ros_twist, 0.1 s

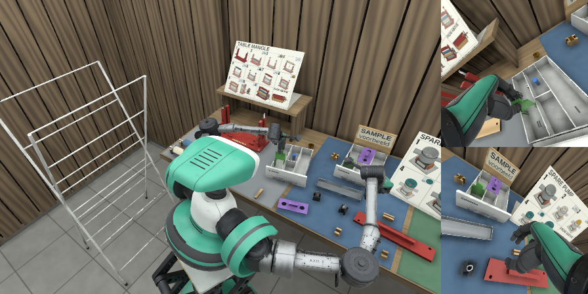R 644 -272 128, 0 -1 -100, 100 0 0, 40, tips 15 19 125, 24 74 125, 6 74 125, -10 40 66, -22 39 59. L 567 164 114, 4 2 -100, -83 -56 -4, 4, tips 15 -36 125, 23 -53 126, 6 -55 126, -10 -43 55, -22 -42 51. Base. Camera -230 -565 1022, 40 66 -63, 82 -57 -7

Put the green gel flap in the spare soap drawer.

right_twist: {linear: {x: 0.000, y: 0.000, z: 0.000}, angular: {x: 0.00, y: 0.00, z: 0.00}}
right_gripper: {position: 0.040}
right_thumb: {thumb_x: 0.000, thumb_y: 0.000, thumb_z: 0.000}
right_index: {index_x: 0.000, index_y: 0.000, index_z: 0.000}
right_middle: {middle_x: 0.000, middle_y: 0.000, middle_z: 0.000}
right_ring: {ring_x: 0.000, ring_y: 0.000, ring_z: 0.000}
right_little: {little_x: 0.000, little_y: 0.000, little_z: 0.000}
left_twist: {linear: {x: -0.004, y: -0.001, z: -0.018}, angular: {x: 0.04, y: 0.02, z: 0.05}}
left_gripper: {position: 0.000}
left_thumb: {thumb_x: -0.004, thumb_y: 0.010, thumb_z: 0.008}
left_index: {index_x: 0.000, index_y: 0.000, index_z: 0.000}
left_middle: {middle_x: 0.002, middle_y: 0.016, middle_z: -0.006}
left_ring: {ring_x: 0.000, ring_y: 0.000, ring_z: 0.000}
left_little: {little_x: 0.000, little_y: 0.000, little_z: 0.000}
cmd_vel: {linear: {x: 0.000, y: 0.000}, angular: {z: 0.00}}
